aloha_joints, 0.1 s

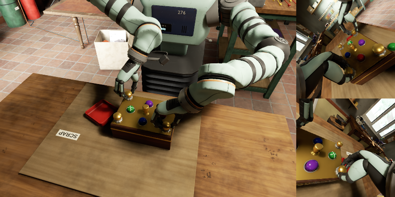R joints 128 41 -108 107 114 -98 157, 505 -76 115, 0 0 -100, 79 -62 0, 18, tips 13 24 104, 20 54 105, 5 55 105. L joints 88 42 -57 66 131 -86 -18, 605 75 115, 0 1 -100, -13 99 1, 18, tips 12 -24 104, 20 -55 105, 5 -56 105. Torso joints 213. Base. Camera 947 119 558, -68 -20 -70, -26 97 -2
[1.534, 0.730, -0.994, 1.150, 2.290, -1.508, -0.320, 0.23, 0.012, -0.024, 0.104, 0.020, -0.055, 0.105, 0.005, -0.056, 0.105, 2.227, 0.710, -1.886, 1.869, 1.985, -1.702, 2.743, 0.22, 0.013, 0.024, 0.104, 0.020, 0.054, 0.105, 0.005, 0.055, 0.105, 0.213, 0.000, 0.000, 0.000]

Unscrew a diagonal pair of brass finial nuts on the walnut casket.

[1.558, 0.857, -1.118, 1.425, 1.949, -1.222, 0.248, 0.04, 0.014, -0.037, 0.100, 0.019, -0.048, 0.103, 0.004, -0.048, 0.102, 2.086, 0.893, -1.744, 2.019, 1.667, -1.529, 2.297, 0.03, 0.014, 0.038, 0.100, 0.019, 0.047, 0.103, 0.005, 0.047, 0.102, 0.213, 0.000, 0.000, 0.000]
